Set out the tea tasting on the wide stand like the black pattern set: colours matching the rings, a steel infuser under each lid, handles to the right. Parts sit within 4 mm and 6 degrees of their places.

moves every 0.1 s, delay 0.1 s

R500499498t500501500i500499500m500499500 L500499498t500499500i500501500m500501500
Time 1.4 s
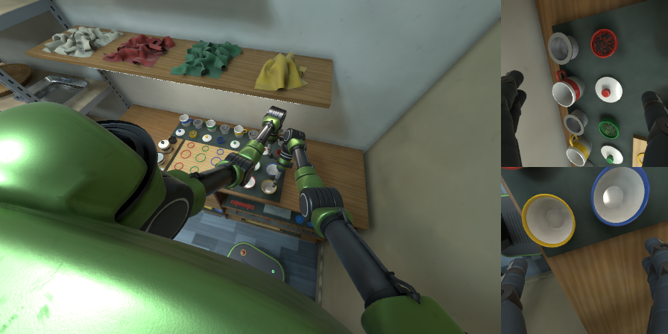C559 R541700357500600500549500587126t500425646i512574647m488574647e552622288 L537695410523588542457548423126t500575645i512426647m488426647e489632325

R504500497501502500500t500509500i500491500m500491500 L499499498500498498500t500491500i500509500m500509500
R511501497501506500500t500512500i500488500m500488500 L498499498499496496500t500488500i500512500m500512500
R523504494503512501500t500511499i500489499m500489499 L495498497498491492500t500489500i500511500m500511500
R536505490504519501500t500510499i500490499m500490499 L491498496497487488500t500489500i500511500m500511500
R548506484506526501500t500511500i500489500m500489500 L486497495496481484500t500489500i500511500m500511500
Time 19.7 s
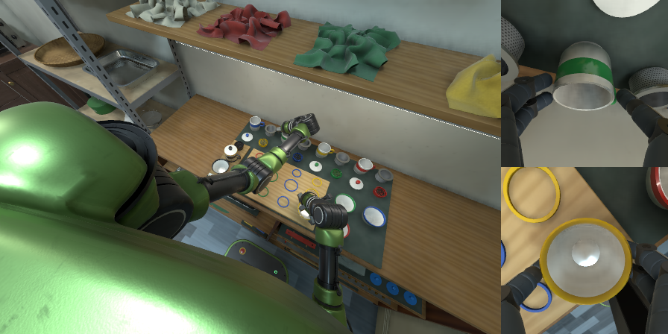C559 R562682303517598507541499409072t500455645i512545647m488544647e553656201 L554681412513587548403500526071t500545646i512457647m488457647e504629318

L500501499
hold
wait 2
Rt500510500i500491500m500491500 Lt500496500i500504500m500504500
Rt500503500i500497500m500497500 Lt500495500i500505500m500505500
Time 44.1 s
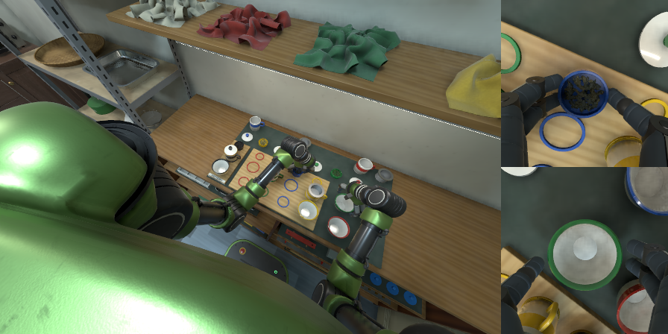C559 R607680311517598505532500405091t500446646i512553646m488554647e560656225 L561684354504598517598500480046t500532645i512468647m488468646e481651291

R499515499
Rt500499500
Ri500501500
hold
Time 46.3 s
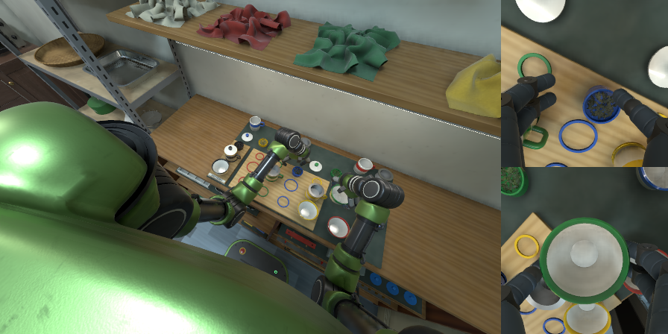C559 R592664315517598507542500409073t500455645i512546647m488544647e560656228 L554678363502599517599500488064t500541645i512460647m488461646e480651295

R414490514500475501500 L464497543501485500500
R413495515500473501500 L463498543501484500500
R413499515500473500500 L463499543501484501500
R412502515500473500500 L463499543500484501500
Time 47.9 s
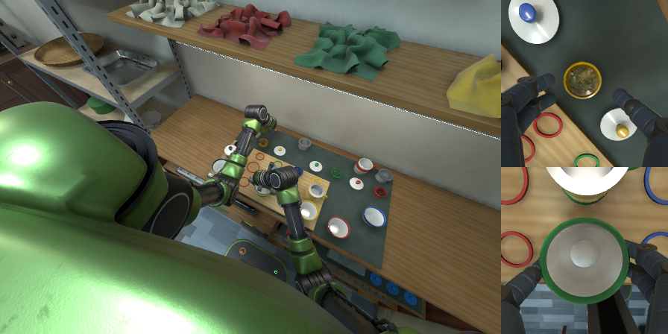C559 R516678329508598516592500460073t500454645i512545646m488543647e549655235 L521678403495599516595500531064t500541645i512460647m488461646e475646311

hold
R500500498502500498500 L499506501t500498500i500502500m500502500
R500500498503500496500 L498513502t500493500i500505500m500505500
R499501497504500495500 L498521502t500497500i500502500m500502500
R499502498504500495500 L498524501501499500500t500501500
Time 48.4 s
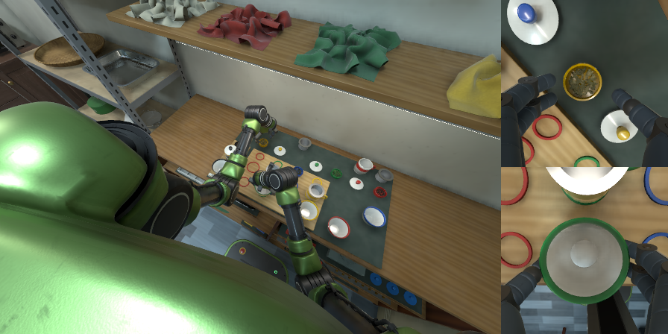C559 R516679329509598518591499460073t500454645i512545646m488543647e549655234 L520680403495599516595500531060t500539645i512462647m488462646e475646311

R500504498 L499523499m500499500
R500505498 L500518499t500502500
R500506498 L500511498
R500506499
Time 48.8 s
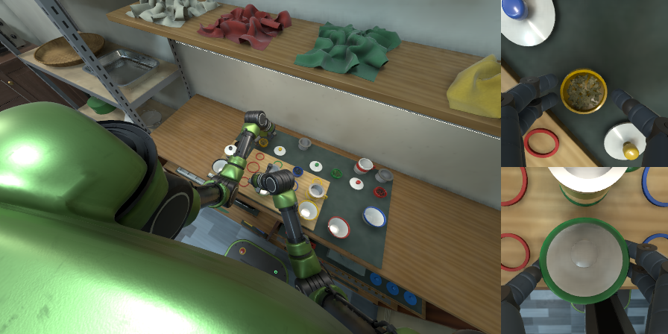C559 R516680329513597521591496460073t500454645i512545646m488543647e549655232 L520687404495598517595500532059t500539645i512462647m488463646e475646310

hold
L500500499
hold
hold
hold
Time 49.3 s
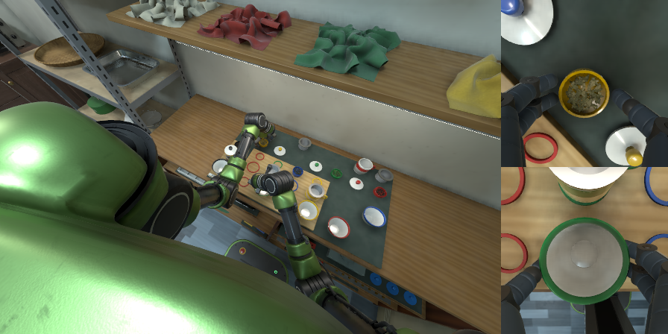C559 R516681329513597521591496460073t500454645i512545646m488543647e549655232 L520689404495598517595500532060t500539645i512462647m488463646e474647310

Rt500511500i500491500m500491500 L501498499500501500500t500496500i500504500m500504500
Rt500504500i500497500m500497500 Lt500495500i500505500m500505500
Rt500499500i500501500m500501500 Li500505500
Rt500498500i500502500m500502500 L501499499t500495500i500505500m500505500
Rt500497500i500503500m500503500 Lt500495500i500505500m500505500
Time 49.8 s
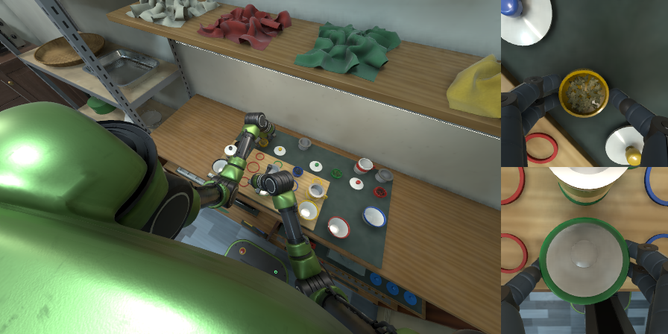C559 R516681329513597521591496460076t500453645i512547646m488545647e549655232 L520689404495598517595500531051t500535645i512467647m488467646e474646310

R500498499t500496500i500504500m500504500 Lt500501500i500505500m500499500
R500490499t500490500i500510500m500511500 L500495499t500496499i500503499m500503499
R501481499i500508500m500510500 L501490498t500490498i500506498m500507499
R503473499 L503482496t500485497i500509498m500510498
R508469498500501500500 L507477492i500510498
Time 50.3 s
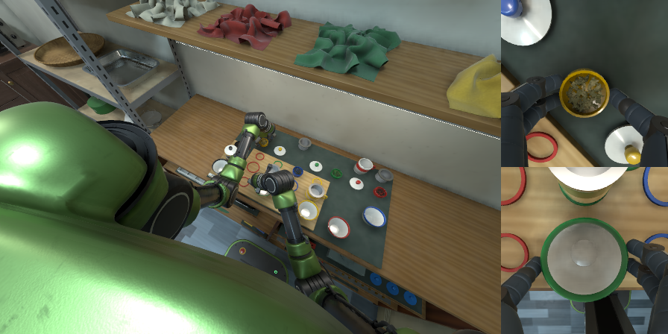C559 R516680329513597521591496460093t500444646i512555647m488554647e549655233 L520688404495598517595500531048t500533645i512469647m488468646e474646310

R523471498500504500500 L514474484500502501500i500511498m500511498
R540475498500507500500 L522475477500504501500
R560482498499511501500 L530478469500507500500
R573488498499514501500 L536482465500509500500
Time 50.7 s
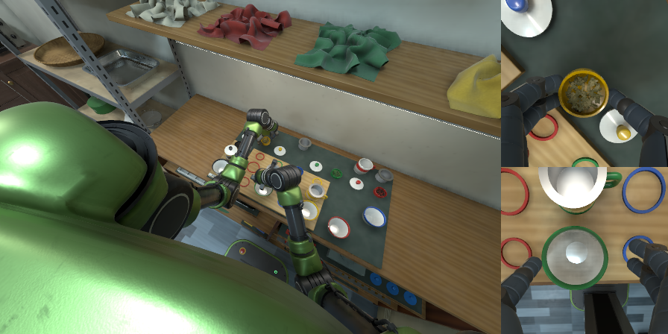C559 R521671328514597521590496457097t500442645i512556647m488556647e550655234 L524681401495598517595500530047t500532645i512469646m488469646e476646309

R581493498499517501500 L539486462500510500500
R584495497499518501500 L539490461500511500500
R585497497499520500500 L539493460500511500500
R585498497500521500500 L539495459500512500500
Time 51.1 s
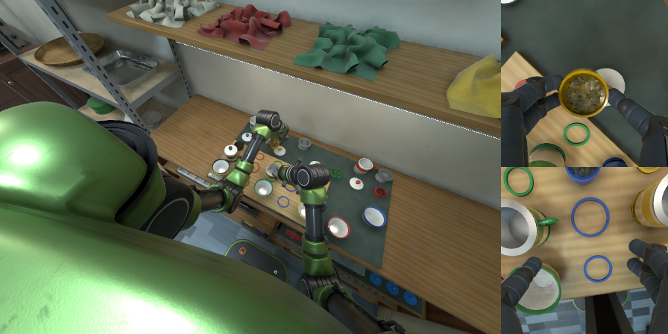C559 R545668328515597517582497443097t500442645i512556646m488556647e554655233 L535676390496598518598500520047t500532645i512469646m488469646e478648305

R584499498500522500500 L539497459500512500500
R584499498500523501500 L540498460500513500500
R584499498500523501500 L540499460499513500500
R585499498500524501500 L540499460499514500500
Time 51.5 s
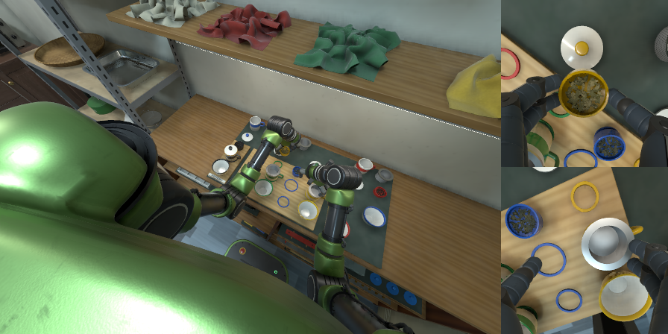C559 R571667328517598513567498426097t500442645i512556646m488556647e558655234 L547675377498598518600500507047t500532645i512469646m488469646e481648301

R585500498500524501500 L539499460499513499500
R585499498500524501500 L539499460500513499500
R584500498500523500500 L539499460500513499500
R584499498500522500500 L539499460500513500500
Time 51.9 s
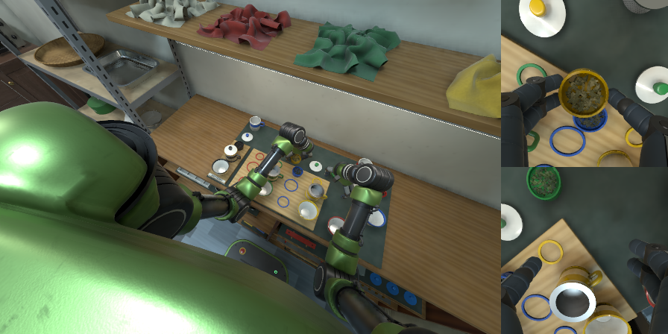C559 R597668327518598508546499411097t500442645i512556646m488556647e564654238 L560675365501598518600500493047t500532645i512469646m488469646e485648298

R584500498500522500500 L539500460500512500500
R584501498500521501500 L539501460500511500500
R584504498500520501500 L538504462500510500500
R583508498501518500500 L535506464500509499500
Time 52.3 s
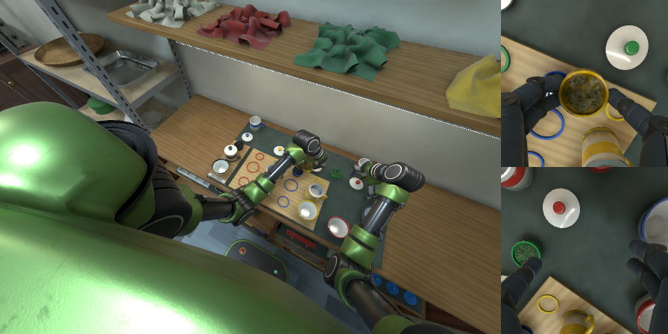C559 R624668327518598504523499403097t500442645i512556646m488556647e573651244 L572675353503598518598501480047t500532645i512469646m488469646e489648295

R578514498501516500500 L530511469500507499500
R568520498501513500500 L523514475500505499500
R549524498500509500500 L515515483
R530524499500505499500 L508513491500502500500
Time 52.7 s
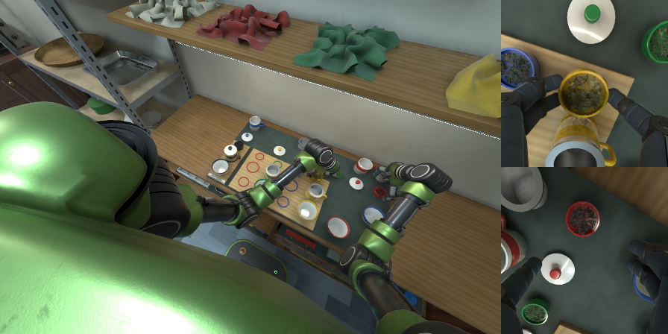C559 R649672326517599501505500400097t500442645i512556646m488556647e584646249 L582678343505598518596500471047t500532645i512469646m488469646e492647293

R514518499 L503509495
hold
hold
hold
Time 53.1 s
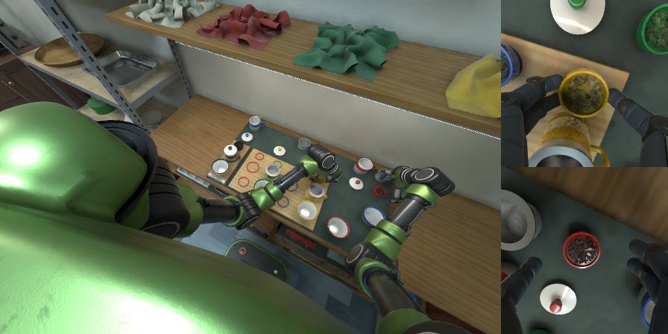C559 R657678326517599500501500400097t500442645i512556646m488556647e587644249 L584682340505598517595501470047t500532645i512469646m488469646e493647292

hold
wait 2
R498498501 L498499500
L497499501
hold
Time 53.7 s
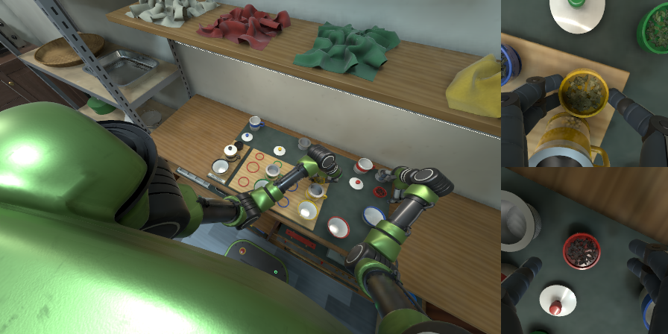C559 R657679326517598500501500400097t500442645i512556646m488556647e587644249 L585682340505598517595501470047t500532645i512469646m488469646e493647292

R498498500
hold
hold
R498506501t500509500i500491500m500492500 L499500499
R499514503t500512500i500488500m500489500 L499502499
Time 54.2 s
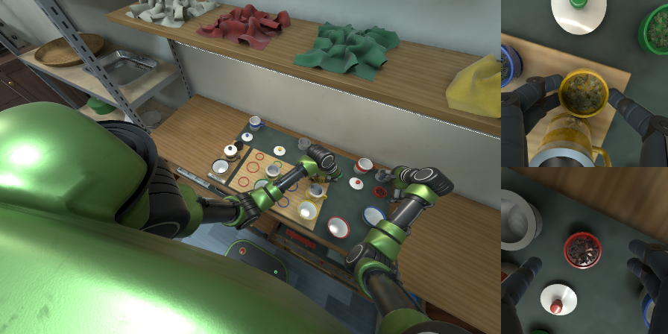C559 R657678326517598500501500400097t500442645i512556646m488556647e587644249 L584682341505598517595501470047t500532645i512469646m488469646e493647292

R499521503t500512500i500488500m500489500 L499505499499500499500
R499524502t500512500i500488500m500489500 L499507499
R499522501t500503500i500498500m500498500 L499508499
R498518500t500507500i500494500m500495500 L499507499500500500500
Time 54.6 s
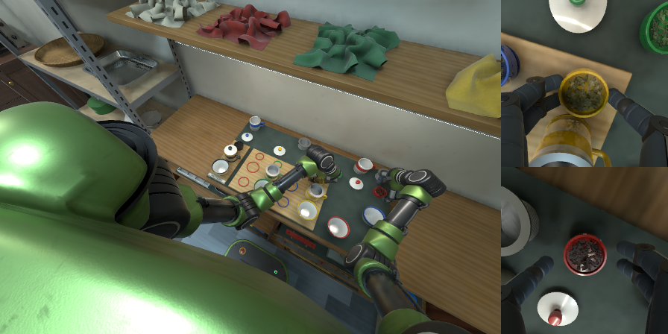C559 R657685327517598500501500400068t500458646i512542647m488543647e587644249 L584684341505598517595500470047t500532645i512469646m488469646e493647292

R498511500t500501500i500499500m500500499 L498505499
Rt500506500i500495500m500496500
Rt500501500i500498500m500497500 L498501500
R499500499t500504500i500497500m500497500
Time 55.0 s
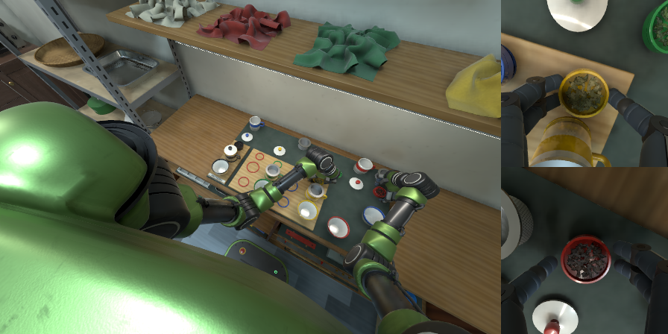C559 R657688327517598500501500400061t500462646i512539647m488540647e587645249 L584685341505598517595500470047t500532645i512469646m488469646e492647292

Rt500499500i500499500
hold
Ri500501500
hold
Rt500505500i500495500m500495500 Lt500493499i500505499m500505499
Ri500495500 Lt500499500i500501500m500501500
Rt500505500i500495500m500495500 Lt500502500i500498500m500499500
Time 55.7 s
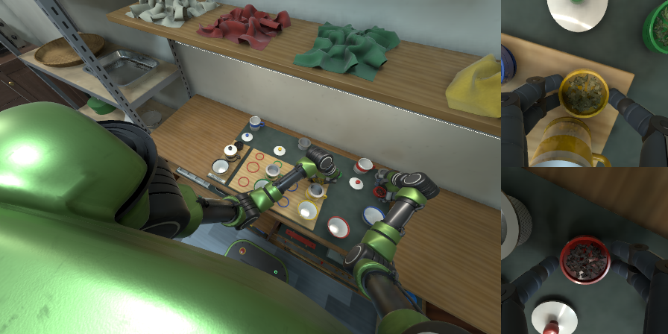C559 R657689327517598500501500400056t500464646i512536647m488536646e587645249 L584685341505598517595500470047t500533645i512469646m488468646e492647292

Rt500505500i500495500m500495500 Lt500503500i500497500m500497500
Rt500502500i500495500m500495500 Lt500503500i500496500m500496500
Rt500501500i500499500m500499500 Lt500508500i500492500m500492500
R498494500t500506498i500496499m500497499 L499495499t500511500i500488500m500488500
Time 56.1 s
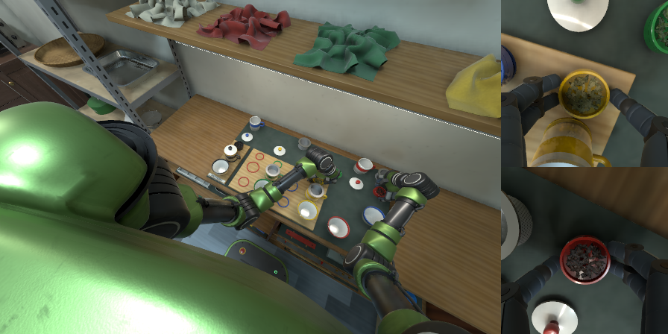C559 R657689327517598500501500400049t500466646i512532647m488532647e587645249 L584686341505598517595500470054t500536645i512465647m488465646e492647292

R496485500t500512497i500493498m500494498 L499487499
R486475504500499500500t500515496i500490498m500490498 L497477502
R470466511500496500500t500513497i500489498 L493467507500499500500
R450466518500493500500 L485462518500498500500t500501500
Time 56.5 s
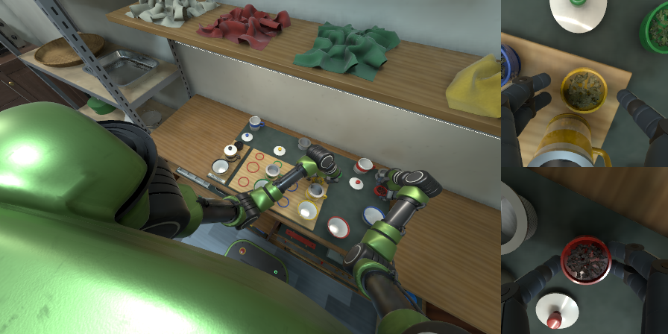C559 R655684328517598500501500400047t500469645i512533646m488532646e586645249 L584682341505598517595500470074t500546645i512455647m488455646e493647292

R432471524500490500500 L474463531500496500500
R421480528500488500500 L464469544500493500500
R416487530500486500500 L457477553500491500500
R414493530500485500500 L453484558500490500500
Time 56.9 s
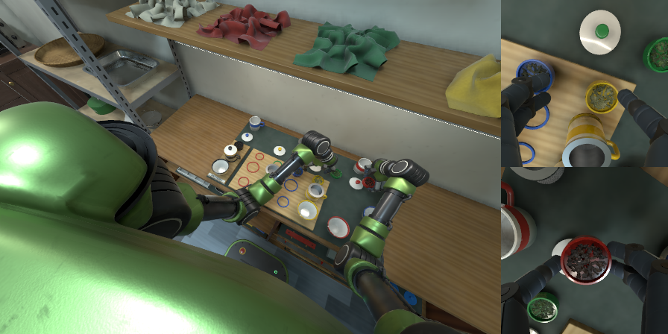C559 R635676335518598502512500401047t500469645i512532646m488532646e580647250 L577671351505598517597500474075t500546645i512454647m488454646e493646296

R414496530500484500500 L452490560500489500500
R413498530500483501500 L451494561500489500500
R414499530500482501500 L451496561501488500500
R414499530500481501500 L451498561501487500500
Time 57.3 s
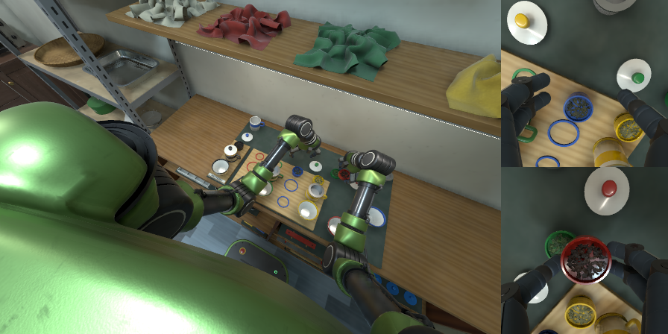C559 R609675345517598505529500404047t500469645i512532646m488532646e571648251 L562668369503599517599500486075t500546645i512454647m488454646e489645302

R414499530500481500500 L451499560501486500500
R414499530501481500500 L451499560500486500500
R414499530501481500500 L451499560500486500500
R414499530500481501500 L451499561500487501500
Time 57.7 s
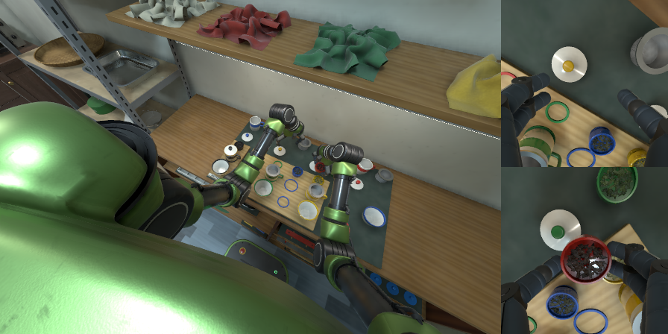C559 R582675355516598508548500412047t500469645i512532646m488532646e564648254 L547668389501599517600499500075t500546645i512454647m488454646e485643310

R414499529500481501500 L451499561500487501500
R414499530500482501500 L452499561501487501500
R415500529501482501500 L452499560501487500500
R415500530501483501500 L452499559501488500500
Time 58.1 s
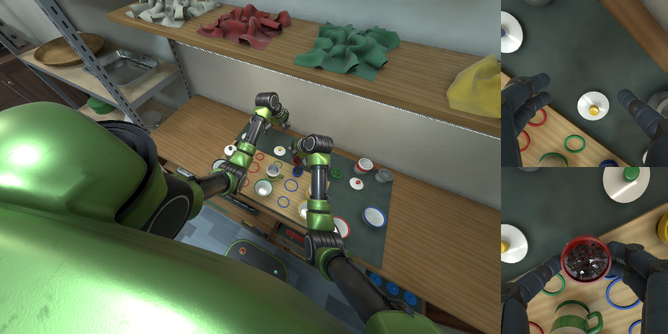C559 R556675365514598511564499423047t500469645i512532646m488532646e557645261 L532668408497599517599500514075t500546645i512454647m488454646e482639319

R415502529501484501500 L452499559501489500500
R417505528500486500500 L453500557501490500500
R421509526500488500500 L457500553501491500500
R434513522500490500500 L464501544501493500500
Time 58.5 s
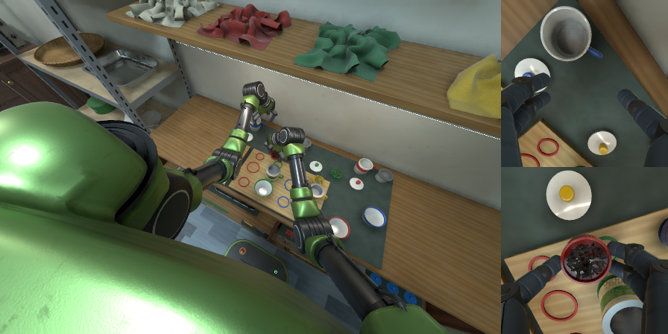C559 R530676374512598513576499435047t500469645i512532646m488532646e549639270 L518668427496599516597500526075t500546645i512454647m488454646e478632330

R452516516501493501500 L473502533500495500500
R471515509 L483502520
R487509503501498501500 L491500510
L497499503
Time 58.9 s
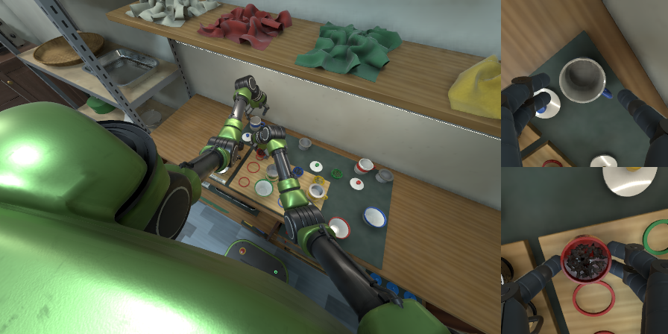C559 R515681380511598514581500441047t500469645i512532646m488532646e542633277 L510669437495599516595500531075t500546645i512454647m488454646e476624338

hold
hold
hold
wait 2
R501499498 L501498497
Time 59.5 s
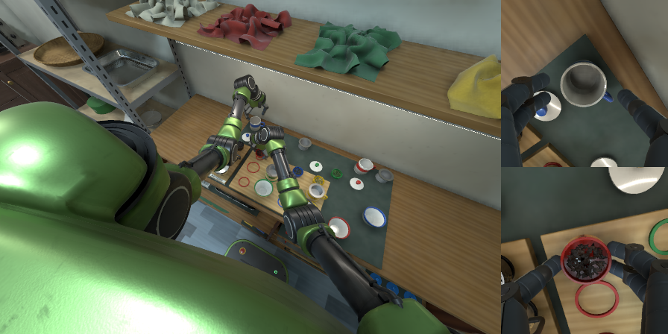C559 R514682380510598514581500442047t500469645i512532646m488532646e541632277 L509669438495599516595500531075t500546645i512454647m488454646e475623339

R502499497 L502498497
hold
R502499498
hold
hold
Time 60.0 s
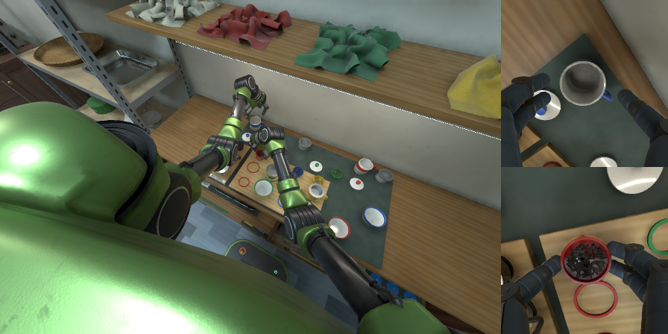C559 R514682380510598514581500442047t500469645i512532646m488532646e541633277 L509669438495599516595500531075t500546645i512454647m488454646e475623339

hold
R499501498 L500501498501492500500
R499502498 L500504498501485500500
R499505498 L501511497501481500500
R500506498 L501516498500482500500
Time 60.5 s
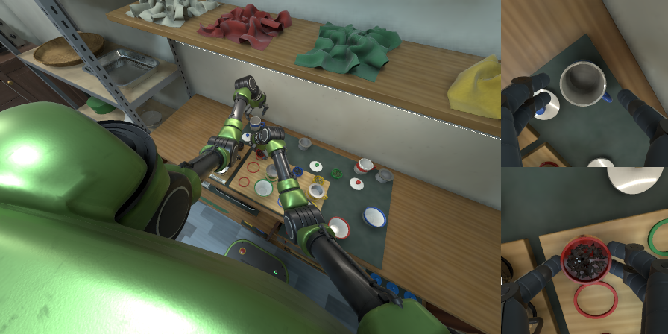C559 R514682380510598514581500442047t500469645i512532646m488532646e541633277 L509670438494599516593500537075t500546645i512454647m488454646e475624338

R500507498 L501521498500487501500
R500507498 L500522498
R500505499 L500520498
L500516498
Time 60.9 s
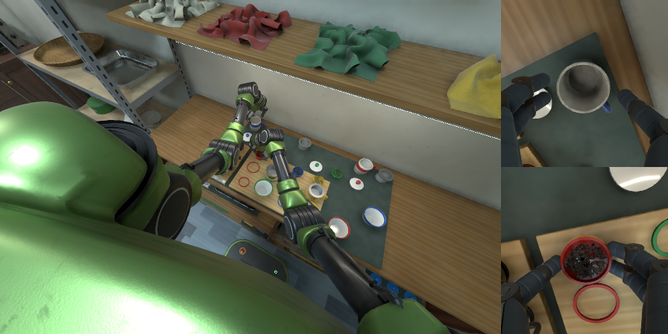C559 R514685380510598514581500442047t500469645i512532646m488532646e541633277 L509676438491599515586500551075t500546645i512454647m488454646e477626337

hold
R500500498 L500505498
hold
hold
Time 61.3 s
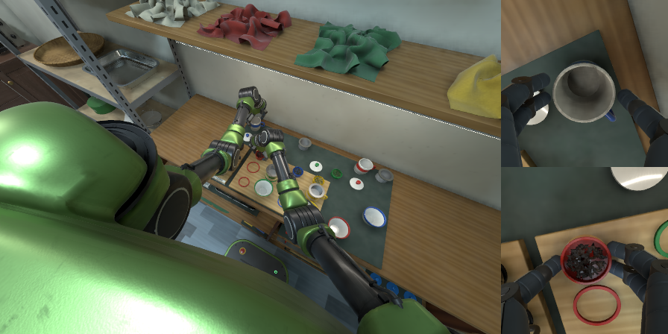C559 R514685380510598514581500442047t500469645i512532646m488532646e541633277 L509680438490598515585500552075t500546645i512454647m488454646e477626336

hold
Rt500511498i500488497m500490498
Rt500509499i500491498m500492499 Lt500495500i500504500m500505500
Rt500503500i500497500m500497500 Lt500494500i500505500
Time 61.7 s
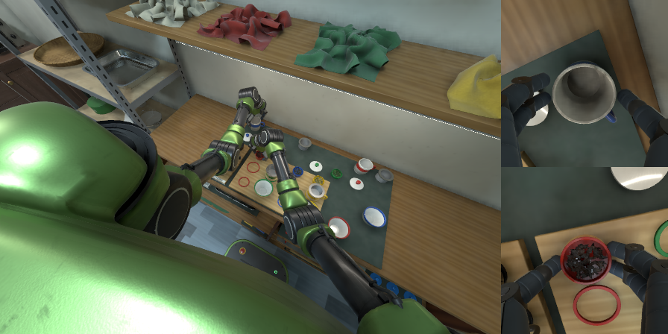C559 R514685380510598514581500442047t500468645i512532646m488532646e541633277 L509680438491598515585500552075t500546645i512454647m488454646e476626336

Rt500499500i500501500m500501500 Li500505500m500506500
Rt500498499i500503500m500503500 L501499499t500495500i500505500m500505500
Rt500497500i500504500m500504500 Lt500495500i500505500m500505500
Rt500497500i500504500m500504500 Lt500499500i500505500m500505500
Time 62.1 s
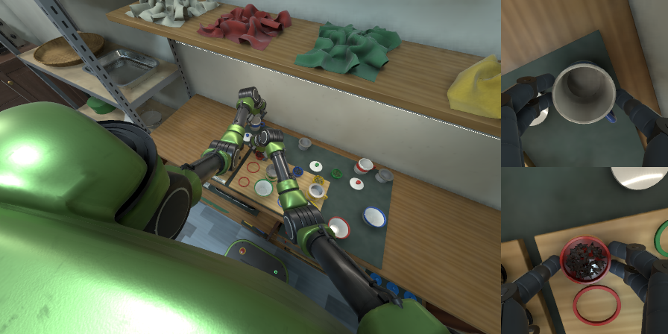C559 R514686380510598514581500442051t500466645i512534646m488534646e541633277 L509680438491598515585500552063t500540645i512460647m488461646e477626336

R501497499t500488500i500511500m500511500 L500498499t500499500i500501500m500501500
R501489499t500487500i500512500m500512500 Lt500494500i500504500m500504500
R503480498m500510500 L500497499t500489498i500507499m500507499
R512470497500502500500 L500490498t500486498i500509499m500509499
